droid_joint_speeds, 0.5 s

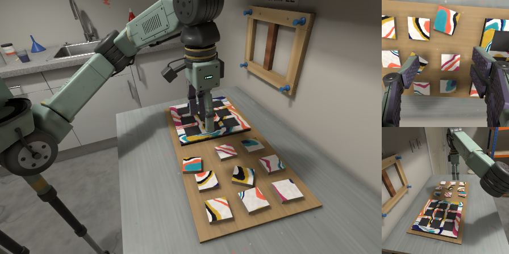R joints -42 111 67 98 64 108 117, 666 -93 179, -1 0 -100, 2 100 0, 72. Torso joints 579. Base. Camera 525 -485 459, 21 78 -60, 94 -32 -8

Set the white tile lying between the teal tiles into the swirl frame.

[0.08, -0.24, 0.30, -0.20, 0.34, -0.18, 0.32, 0.40, 0.002, 0.000, 0.000, 0.000]
